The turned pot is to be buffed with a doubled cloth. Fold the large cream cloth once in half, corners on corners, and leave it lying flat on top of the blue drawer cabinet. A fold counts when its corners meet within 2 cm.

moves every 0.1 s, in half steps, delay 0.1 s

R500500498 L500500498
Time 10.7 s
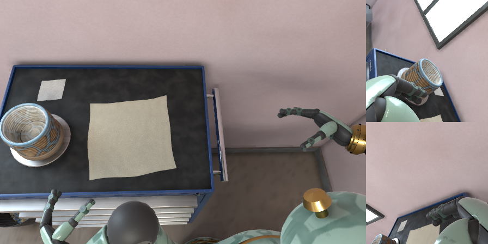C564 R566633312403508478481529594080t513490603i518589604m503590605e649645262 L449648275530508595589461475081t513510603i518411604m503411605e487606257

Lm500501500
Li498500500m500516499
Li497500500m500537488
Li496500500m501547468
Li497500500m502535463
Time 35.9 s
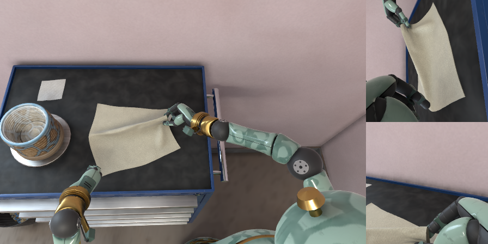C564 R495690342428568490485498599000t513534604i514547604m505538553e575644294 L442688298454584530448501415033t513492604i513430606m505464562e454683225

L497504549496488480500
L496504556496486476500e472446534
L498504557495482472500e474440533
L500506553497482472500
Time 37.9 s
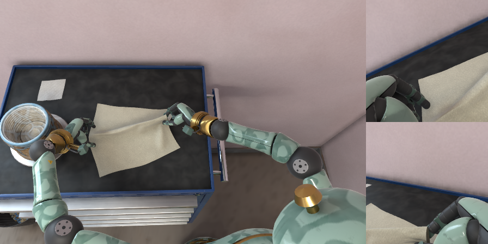C564 R495690343428568490485499599000t513534604i514547604m505538553e575643294 L439699333540591508516502401033t513492604i513430606m505464562e449651258

L506516497
L506518497
L505514495
L507508495
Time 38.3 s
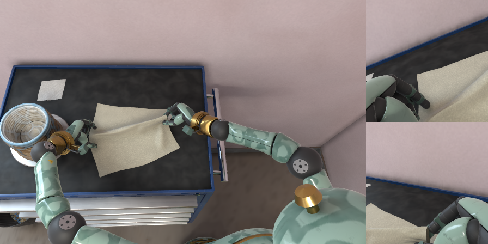C564 R495690343428568490485498599000t513534604i514547604m505538553e575643294 L439702333542590508517501401033t513492604i513430606m505464562e450652260

hold
hold
Lt499501500
hold
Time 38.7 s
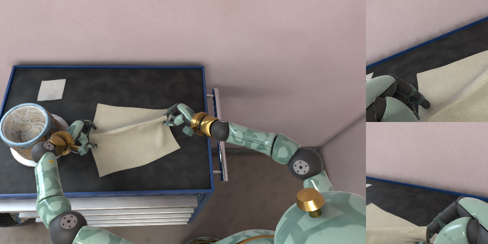C564 R495690342428568490485498599000t513534604i514547604m505538553e575644294 L439702333542590508517501401032t513491604i513430606m505464562e450652260

Lt499497500i500503499
Lt500496500i500502500
Lt500491500i500506500m500500498
L505504495t500489500i500507500m500500497
Lt500489499i500507499
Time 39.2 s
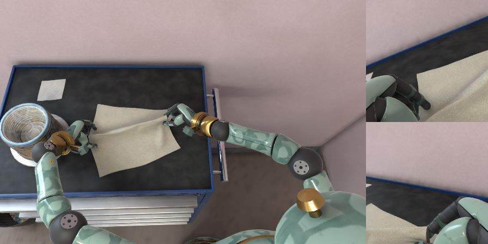C564 R495690342428568490485498599000t513534604i514547604m505538553e575644294 L439702333542590508517501401028t513489604i513434606m505463561e450653260

Lt499491499i500505499m500500497
hold
Li500501500m500500497
Lt498497500i500499500
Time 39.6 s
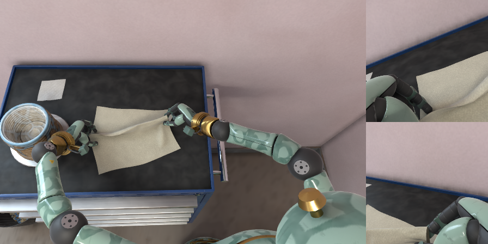C564 R495690342428568490485498599000t513534604i514547604m505538553e575644294 L439702333542590508517501401018t515482604i513440605m505463557e450653260

Lt498497500i500501500m500500499
L505504495t498493499i500505499
Lt498492499m500499498
Li501505500
Lt498493499m500500498
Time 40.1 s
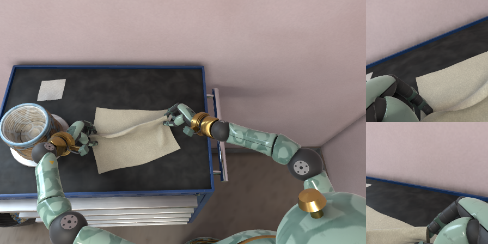C564 R495690342428568490485498599000t513534604i514547604m505538553e575644294 L439703333542590508517501401012t515478604i513444604m505463556e450653260

Lt498494499i500503500m500500498
hold
Lt498498500
Li500499501m500500501
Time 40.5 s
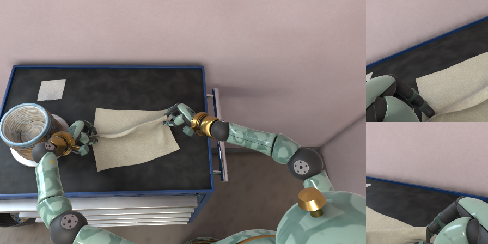C564 R495690342428568490485499599000t513534604i514547604m505538553e575644294 L439703333542590508517501401006t515473603i513447604m505463553e450653260

Lt499501501m500500503
Lt499499500i500501500
Lt499495499i500504499m500500501
L505504495m500500499
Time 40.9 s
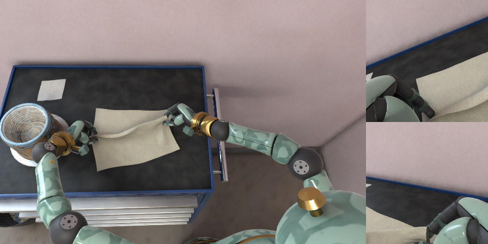C564 R495690342428568490485498599000t513534604i514547604m505538553e575644294 L439703333542590509517502401005t515473603i514447604m505463556e450653260

Lm500500498
Lt498497500i500503500
Lt498497500m500499498
hold
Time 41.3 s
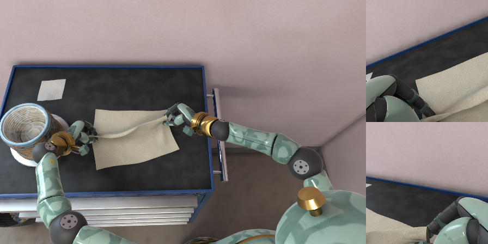C564 R495690342428568490485498599000t513534603i514547604m505538553e575644294 L439703333542590509517502401000t515469603i514451604m505463553e450653260

Lt498496499i500503499
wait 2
Lt499496499i501503499
Lt499494498i501505498
hold
Lt499494498
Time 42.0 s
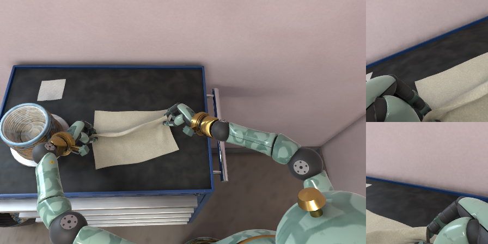C564 R495690342428568490485498599000t513534603i514547604m505538553e575644294 L439703333542590508517501401000t515466603i514453603m505462553e450653260

L504500497
L504498497
L505496495
hold
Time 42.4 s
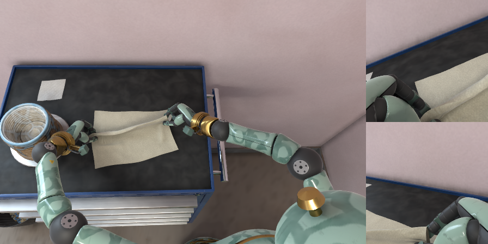C564 R495690343428568490485499599000t513534604i514547604m505538553e575644294 L439703334542590508517501401000t515466602i514453603m505462553e450653260

Lt499498500i500502500
Lt498501501i499499501
L507496493i500500501m500501501
Lt499500500i500501500m500501502
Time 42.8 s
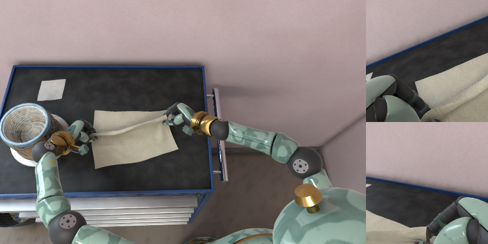C564 R495690343428568490485498599000t513534604i514547604m505538553e575643294 L439703333542591508517501401000t514466603i514452604m505462553e450652259

Lt499499500
Li500502500m500500502
hold
L507496495
L509496492t500498499i501503499
Lt500497499
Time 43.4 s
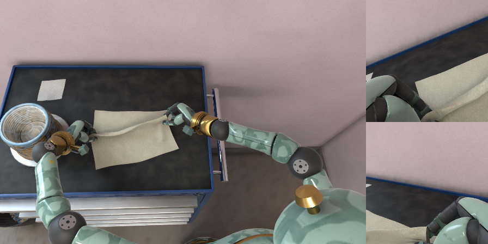C564 R495690343428568490485499599000t513534603i514547604m505538553e575644294 L439702333542591508517501401000t513466603i514453605m505463555e450652259

hold
Li500502499
hold
Li500503499
Lt500497499i500504499
Lm500500499
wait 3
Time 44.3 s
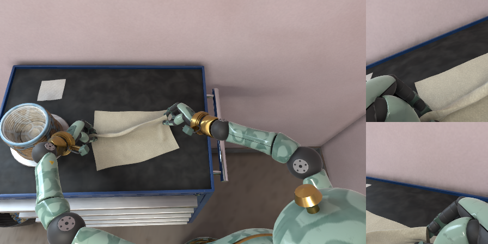C564 R495690343428568490485499599000t513534604i514547604m505538553e575643294 L440702333542591508517501401000t513465604i514453605m505463554e450652259

Lt500495499i501504499
Li501505498m500500499
hold
Lt500494498i501506498
Lm500499499
hold
L507496495
R506496491 L507488495
R506488491 L507478493
R506482491 L507470493
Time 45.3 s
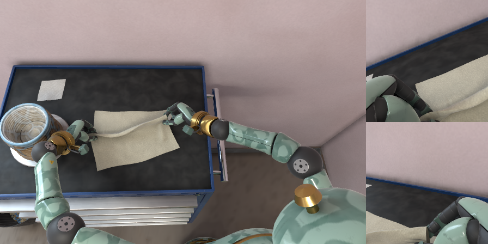C564 R495689343428568490485499599000t513534604i514547604m505538553e575643294 L440700333542591508517501401000t513465604i514453605m505462553e449651258

R508480488 L506464491
R509474484 L508454488502502498500
R510466478 L511444484503506495500
R515460471502502498500 L514436475504512491500
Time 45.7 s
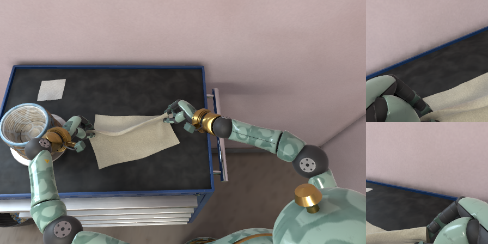C564 R496683341428568490485499599000t513534603i514547604m505538553e577638293 L440690332543590508515502401000t513465604i514453605m505462553e449649256

R521458460503504495500 L518432466508516486500
R526462451503506493500e514450479 L523438459509520484500t500493498i501507498
R528470444501506494500 L526448453509522484500t500492497i501509497
R532476439501504496500t501510496i502490496 L529458448507520484500t501489496i502511496
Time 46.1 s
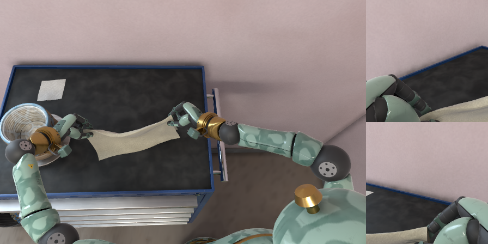C564 R500674332431572494489497599000t513534603i514547604m505538553e582626288 L444677324554584507501508400000t513465604i514453605m505462553e448648252

R535482435501504496500t501512495i502488495 L532468443507520482500t501487495i502513495
R538488430501504496500t501514494i502486494 L534478441509520482500t501485494i502515494
R538492428501504494500t501516493i503484493 L535484437509520484500t501483493i502517493
R536496430501506494500t502518492i504482492 L535488437506516489500
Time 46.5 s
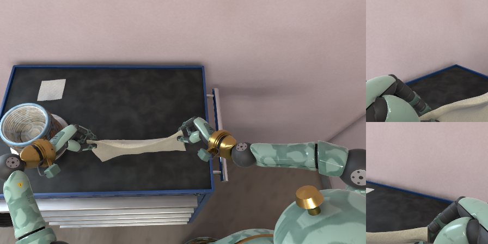C564 R508670318433574498492496600000t513534603i514547604m505538553e589617282 L451671312565576504487516402000t514465604i515453605m505462553e446656243

R534498433501504494500t502519491i504481491 L534492441502510491500i502517492
R532500441501502496500 L529496448501506494500i496514493
R528502454499504496500 L525498457500502498500e505532473
R520504466t501516493i503484493 L519500470i500515493e504518479
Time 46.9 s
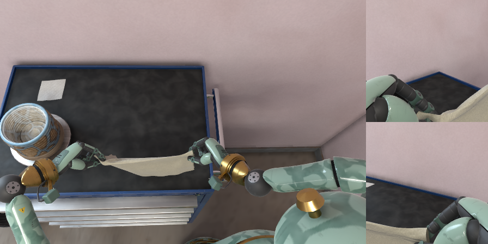C564 R514670305435576501496495600000t514534603i514546604m505538553e593612277 L457670301568573502484518403000t506460602i515456605m505462553e447666236

R514502477500502498500t501510496i502490496m500500499 L513500479
R508500488t500508497i501493497 L508500488
R505500495 Lt510487495
Lt509493498i502511496
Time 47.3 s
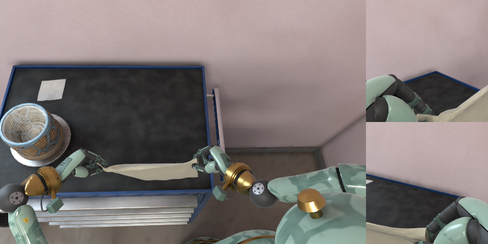C564 R516670302436577502496495600000t514534604i514547604m506538552e593611275 L458670298568573502484518403000t505460601i514455605m505462553e447668234

Lt509497500i501506498
hold
hold
hold
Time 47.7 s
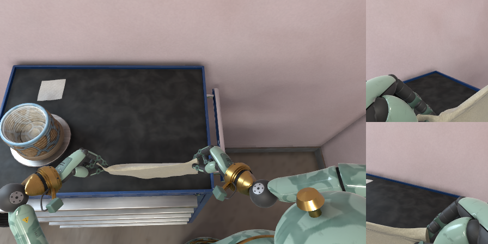C564 R516670302436577502496495600000t513534603i514547604m506538552e593611275 L458670298568573502483517403000t505461602i514456605m505462553e447668234

hold
hold
hold
hold
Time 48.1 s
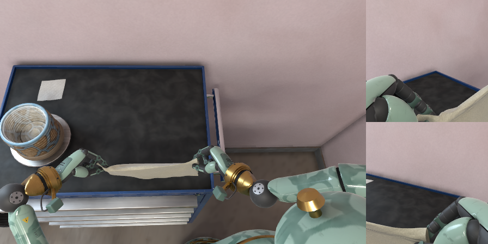C564 R516670302436577502496495600000t513534603i514547604m506538552e593611275 L458670298568573502483517403000t505461602i514456605m505462553e447668234

hold
hold
hold
hold
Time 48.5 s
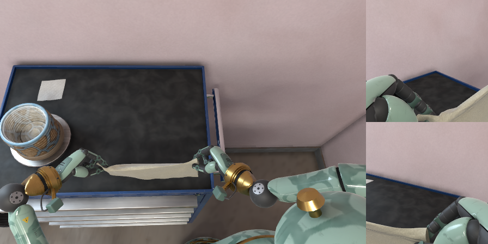C564 R516670302436577502496495600000t513534603i514547604m506538552e593611275 L458670298568573502483517403000t505461602i514456605m505462553e447668234

hold
R502500500 L504498499
R501498508502500500500 L503498508
R504498520 L501498518500500502500
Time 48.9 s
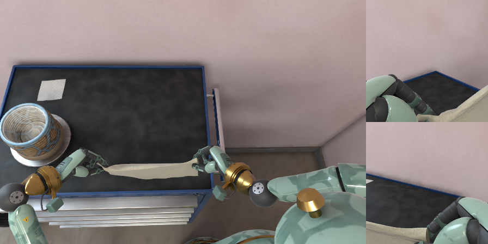C564 R516670303436577502496494600000t513534603i514547604m506538552e593611276 L458670299568573501483517403000t505461602i514456605m505462553e447667234

R503498530504500499500 L501496530500498502500
R501498538506500497500 L503496538500498502500
R501498549506500497500 L502498546501498504500
R500498555506500499500 L501498553501498504500t508495499i501507497
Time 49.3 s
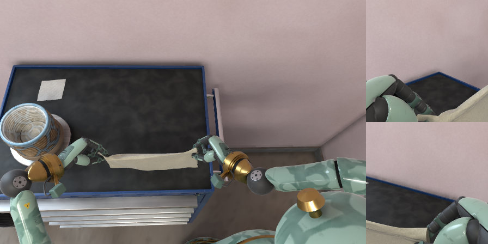C564 R515670313438578504496492600000t513534603i514547604m506538552e592612278 L458670308567574502484517403000t505461602i514456605m505462553e446660239

R501500561508500499500t501510496i502490496 L501498559501496504500
R501502563508500499500t501512495i502488495e489524526 L501500561499496504500t508493498i501509496
R502502557508500499500t501514494i503486494 L502502555499498504500t509491497i502511495
R503502550506502499500t501516493i503484493 L503502548501496504500t509489496i502513494
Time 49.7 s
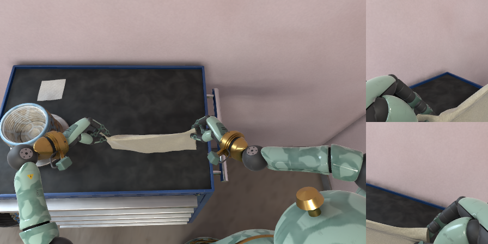C564 R515670327439579508496487599000t514534603i514547604m506538552e591617282 L457670322565576502485515402000t505461602i515456605m505462553e448649250

R501502540506502499500t502518492i503482492 L503502540503496504500t509488495i502514493
R501502530506500499500t501519491i502481491 L503502530t507493498i500509496
R502502522 L504502520500500502500t508496500i500506498
R503502516t502516493i503484493 L504500511
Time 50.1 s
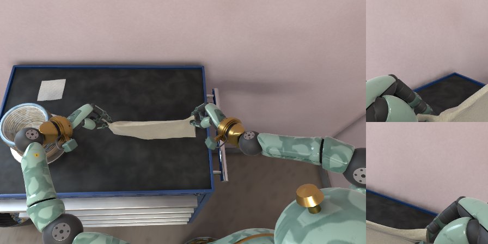C564 R514671335439579510496484599000t513534603i514546604m506537552e589619285 L457671331563578503486516402000t505461602i514456605m505462553e451646259

R503502506502502502500t501510496i502490496 L507500503
Rt501508497i501493497 L506500497t508495499i501507497
hold
R503500495500500500500
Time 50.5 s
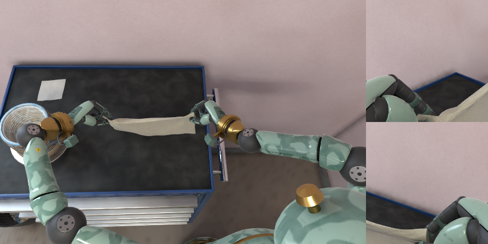C564 R514671336439578512496483598000t513534603i514547604m506537552e589620285 L457671332563578503486516402000t505461602i514455605m505462553e451646260

hold
hold
hold
hold
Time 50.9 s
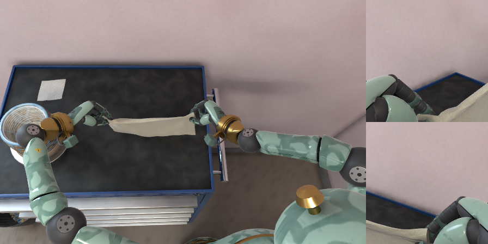C564 R514671336439579512496483598000t513534603i514547604m506537552e589620285 L457671332563578504486516402000t505461602i514455605m505462553e451646260

R506500497
hold
hold
hold
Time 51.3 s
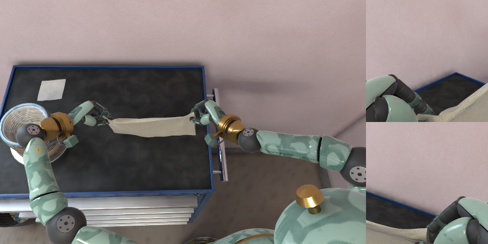C564 R514671336439579512496483598000t513534603i514547604m506537552e589620285 L457671332563578503486516402000t505461602i514455605m505462553e451646260

hold
hold
hold
hold
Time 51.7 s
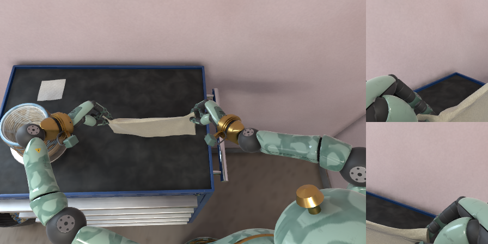C564 R514671336439579512496483598000t513534603i514547604m506537552e589620285 L457671332563578503486516402000t505461602i514455605m505462553e451646260

hold
hold
R505504495
R504510497 L506508491
R504518497 L506516487
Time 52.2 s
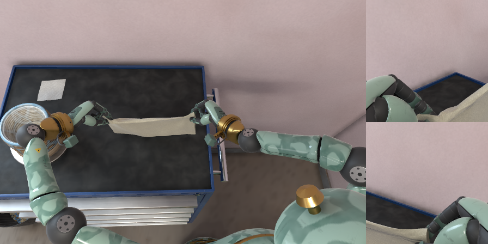C564 R515671336439579512496483598000t513534603i514547604m506537552e589620286 L457671332563578504486516402000t505461602i514455605m505462553e451646260

R503520495 L505518483
R503518493 L504516479
R504518487 L505516481
R507520480 L506516487
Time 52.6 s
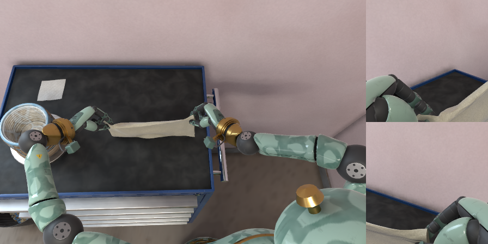C564 R514676336439579512496483598000t513534603i514547604m506537552e589623288 L457675329563578504486516402000t505461602i514455605m505462553e449648256

R507520480 L506516489
R505518481 L506516489
R504516477 L504516487502498502500
R504516475502500498500 L503514485
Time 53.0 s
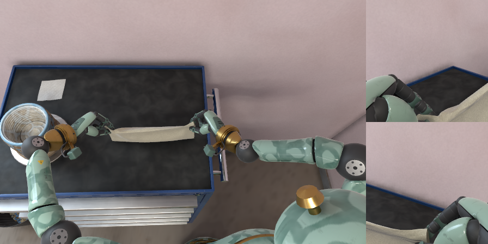C564 R515680332439578512496483598000t513534603i514547604m506537552e590624289 L457679328563578504486516402000t505461602i514455605m505462553e448650253

R504518475504500497500 L505514481502500500500
R503520473504500499500 L506518479504500499500
R504526469504500499500 L505524473506498501500
R505530462506500497500 L504528467507498503500
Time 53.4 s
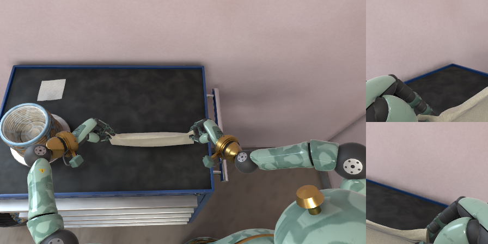C564 R515684327440579514496480598000t513534603i514547604m506537552e589626290 L457684324563578507487519403000t505461602i514455605m505462553e447654248

R505534458506500497500 L506532464507498503500
R504538457506500499500 L507534462506498501500
R505538458508500497500 L507534462508498501500t508493498i501509496
R503536461506502497500 L506532464508498501500t508495499i501507497
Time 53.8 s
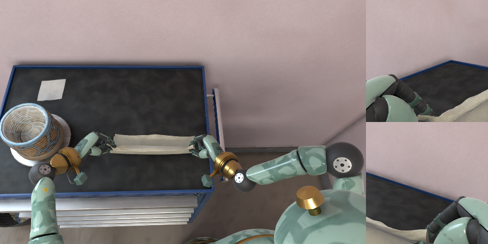C564 R515692318441579518496475597000t513534603i514547604m506537552e585630292 L458691317562578512489524404000t505461602i514455605m505462553e446663238

R504532467506502499500 L504528469506498501500e503512471
R503526473 L505524473504498501500e502508479
R504520479504500497500 L506518479
R505514485 L505512485502500500500
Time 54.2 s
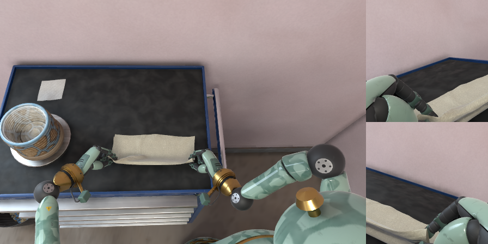C564 R515698312443579521497472596000t513534603i514547604m506537552e579634292 L458698312561577517491529405000t505461602i515455605m505462553e447666232

R502508491
R501502496 L503500495
hold
hold
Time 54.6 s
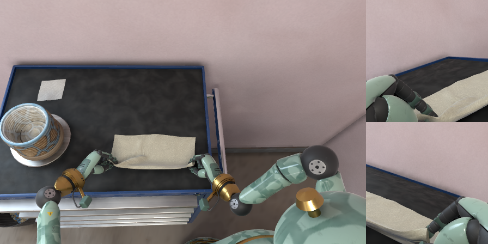C564 R516700310443579522496471596000t513534603i514547604m506537552e578635292 L458699310561577518491529405000t505461602i515455605m505462553e447667231

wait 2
L502498498
L500498498
hold
L504498497
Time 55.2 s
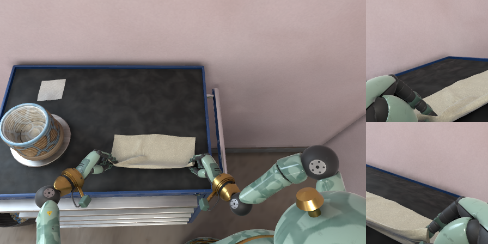C564 R515700310443579522496471596000t513534603i514547604m506537552e578635292 L458699311561577518491529405000t505461602i515455605m505462553e447666231

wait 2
R503496495t501504499i501495499m500500501 L503496493t508499500i500504498m500501501
R502494491t500490502i500509502m500500503 L502492489t507514503i498490501m500501504
R502494489t500474502i499524502m500499508 L504492487t507531503i498474501m500500506
R502494489t500469501i499529501m500499506 L504492489t505534501i498470500m500501507
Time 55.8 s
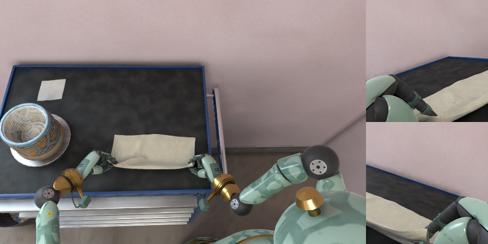C564 R515699310443579522496471596001t513530604i514551606m506537554e578634292 L458698310561577518491529405000t510468604i514451605m505463555e447667230

R504494489i499521499 L504492489
R504494489m500500504 L504492489i500490499m500501504
R502494491 L504492489m500500502
R502494491 L504492489
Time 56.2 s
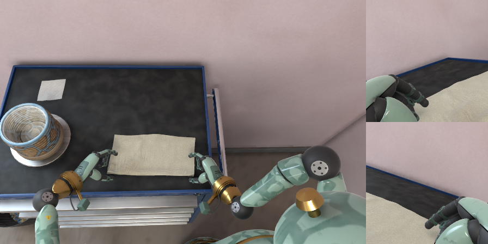C564 R516698308443579522496471596040t513503605i513576605m506536561e578633291 L458697308561577518490529405040t512497604i513424605m505464562e448668228

R502492489 L504492489
R502492489 L504490489
R504484487498500500500 L504482487500502500500
R504472487496500501500 L504472487498504500500
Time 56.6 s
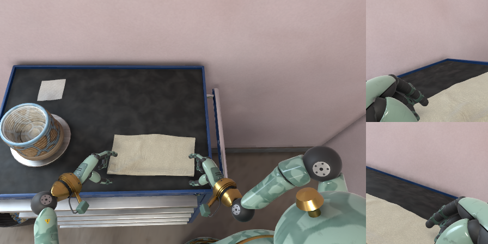C564 R516696306443580522496471596042t513502605i513576605m506536562e579631290 L458695306561577517490529405042t512498604i513424605m505464562e448668226

R506456487494500501500 L501456486496508501500
R508444488492500499500e532464488 L499442486494510499500
R516434489490500500500e548460485 L489434486493510497500
R527432491488500500500 L479434486493512497500
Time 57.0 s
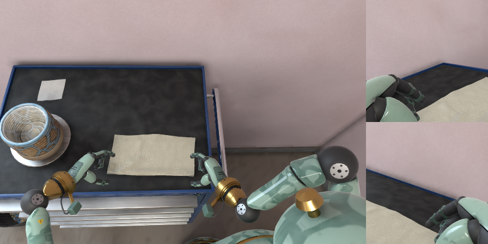C564 R517685303444581517496477597042t513502605i513576605m506536562e587623287 L457685303562578511485526405042t512498604i513424605m505464562e447665229

R535444494488500500500 L471446487494510499500
R540462497490500500500 L467462488494508499500
R534478498494500499500 L472478489496506499500
R524490498 L480490491498504500500
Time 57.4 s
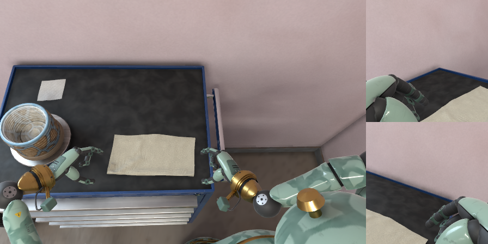C564 R524674302444582510496485599042t513502605i513576605m506536562e599617283 L450674300564577503478521405042t512498604i513424605m505464562e446660236

R514496497498500500500 L489496494
hold
hold
hold
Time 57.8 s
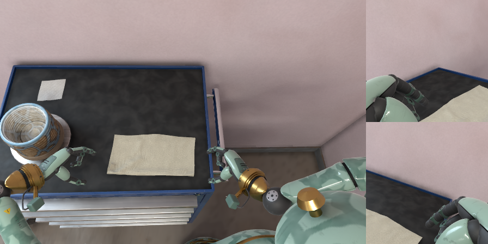C564 R526673302444582509496486599042t513502605i513576605m506536562e601617283 L447673300564577501477521405042t512498604i513424605m505464562e446659238

hold
hold
L506500499
hold
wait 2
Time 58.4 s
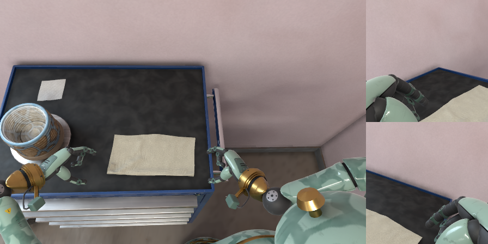C564 R526674302444582509496486599042t513502605i513576605m506536562e601617283 L447674300564577501477521405042t512498604i513424605m505464562e446659238

hold
hold
hold
hold
